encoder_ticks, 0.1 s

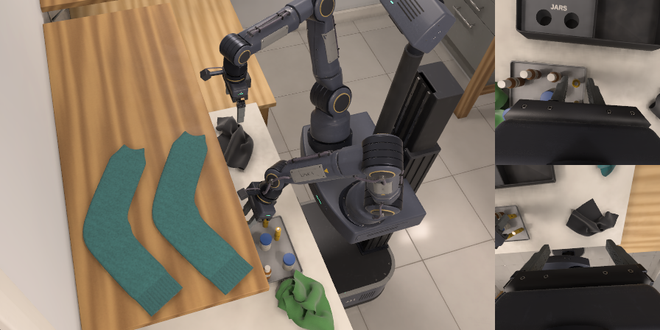R joints -14 11 8 87 -20 90 24, 410 -176 287, 0 0 -100, 0 -100 0, 110. L joints -24 23 -4 118 -51 32 59, 457 116 94, 41 0 -91, 0 -100 0, 36. Torso joints 462. Base. Camera 724 825 1466, -20 -54 -82, -95 30 3
1890,2173,2144,3037,1819,3074,2317,110,1777,2305,2007,3395,1470,2414,2715,36,462,0,0,2048

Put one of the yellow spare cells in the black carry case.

1890,2173,2144,3037,1819,3074,2317,110,1770,2331,1984,3407,1433,2379,2754,36,462,0,0,2048
